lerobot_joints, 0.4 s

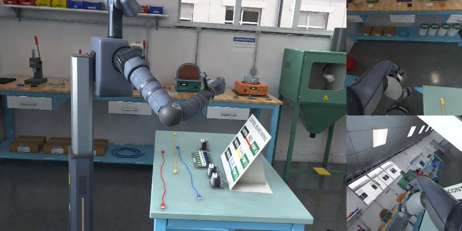R joints 25 56 -39 116 -111 -9 -107, 539 -127 453, 20 97 13, 94 -22 24, 17, tips 15 24 124, 15 68 125, 6 44 74, -10 40 66, -21 39 60. L joints -50 54 68 131 58 -95 110, 321 528 342, 46 -29 -84, 7 -93 35, 16, tips 15 -24 124, 16 -68 125, 6 -43 74, -10 -40 66, -21 -39 60. Torso joints 889. Base. Camera -302 -1654 679, 37 90 -24, 93 -37 6
{"right_j1.pos": 25.5, "right_j2.pos": 55.9, "right_j3.pos": -39.2, "right_j4.pos": 115.8, "right_j5.pos": -111.5, "right_j6.pos": -8.9, "right_j7.pos": -107.0, "right_grip.pos": 17, "right_thumb_x.pos": 15.2, "right_thumb_y.pos": 24.3, "right_thumb_z.pos": 124.5, "right_index_x.pos": 15.2, "right_index_y.pos": 68.2, "right_index_z.pos": 125.3, "right_middle_x.pos": 6.1, "right_middle_y.pos": 43.6, "right_middle_z.pos": 74.0, "right_ring_x.pos": -9.7, "right_ring_y.pos": 40.2, "right_ring_z.pos": 66.3, "right_little_x.pos": -21.1, "right_little_y.pos": 38.9, "right_little_z.pos": 59.9, "left_j1.pos": -50.1, "left_j2.pos": 54.1, "left_j3.pos": 67.6, "left_j4.pos": 131.4, "left_j5.pos": 58.0, "left_j6.pos": -95.1, "left_j7.pos": 109.6, "left_grip.pos": 17, "left_thumb_x.pos": 15.2, "left_thumb_y.pos": -24.2, "left_thumb_z.pos": 124.4, "left_index_x.pos": 15.7, "left_index_y.pos": -67.9, "left_index_z.pos": 125.3, "left_middle_x.pos": 6.1, "left_middle_y.pos": -43.5, "left_middle_z.pos": 74.0, "left_ring_x.pos": -9.7, "left_ring_y.pos": -40.0, "left_ring_z.pos": 65.9, "left_little_x.pos": -21.0, "left_little_y.pos": -39.3, "left_little_z.pos": 59.5, "t1.pos": 889.4, "forward.pos": 0.0, "left.pos": 0.0, "turn_left.pos": 0.0}

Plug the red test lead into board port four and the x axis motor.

{"right_j1.pos": 14.3, "right_j2.pos": 56.0, "right_j3.pos": -41.1, "right_j4.pos": 115.7, "right_j5.pos": -113.4, "right_j6.pos": -36.3, "right_j7.pos": -97.5, "right_grip.pos": 14, "right_thumb_x.pos": 15.3, "right_thumb_y.pos": 25.8, "right_thumb_z.pos": 124.0, "right_index_x.pos": 15.3, "right_index_y.pos": 67.2, "right_index_z.pos": 124.9, "right_middle_x.pos": 6.1, "right_middle_y.pos": 43.7, "right_middle_z.pos": 74.0, "right_ring_x.pos": -10.7, "right_ring_y.pos": 40.2, "right_ring_z.pos": 66.1, "right_little_x.pos": -21.0, "right_little_y.pos": 38.8, "right_little_z.pos": 58.9, "left_j1.pos": -48.2, "left_j2.pos": 57.1, "left_j3.pos": 50.5, "left_j4.pos": 127.5, "left_j5.pos": 51.2, "left_j6.pos": -91.9, "left_j7.pos": 108.7, "left_grip.pos": 15, "left_thumb_x.pos": 15.2, "left_thumb_y.pos": -25.4, "left_thumb_z.pos": 124.0, "left_index_x.pos": 15.4, "left_index_y.pos": -67.4, "left_index_z.pos": 124.9, "left_middle_x.pos": 6.1, "left_middle_y.pos": -43.6, "left_middle_z.pos": 74.0, "left_ring_x.pos": -9.7, "left_ring_y.pos": -40.1, "left_ring_z.pos": 65.6, "left_little_x.pos": -20.8, "left_little_y.pos": -39.3, "left_little_z.pos": 59.5, "t1.pos": 889.0, "forward.pos": 0.0, "left.pos": 0.0, "turn_left.pos": 0.0}
